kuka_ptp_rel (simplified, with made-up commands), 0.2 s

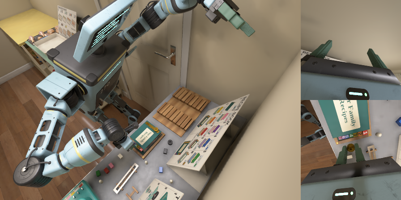R joints 104 70 -77 131 -94 85 -11, 393 -275 72, 4 12 -99, 95 -31 0, 24. L joints 155 2 -92 31 113 -50 32, 734 4 587, 77 -54 -34, -32 -78 54, 110. Torso joints 377. Base. Camera 711 -472 811, -36 53 -77, 89 44 -12

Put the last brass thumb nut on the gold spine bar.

R: PTP_REL {A1 -2.31, A2 4.65, A3 2.42, A4 0.25, A5 4.17, A6 -9.43, A7 -5.40}
R: GRIP(0.0)
L: PTP_REL {A1 -0.02, A2 -0.01, A3 0.02, A4 -0.06, A5 0.02, A6 -0.01, A7 -0.06}
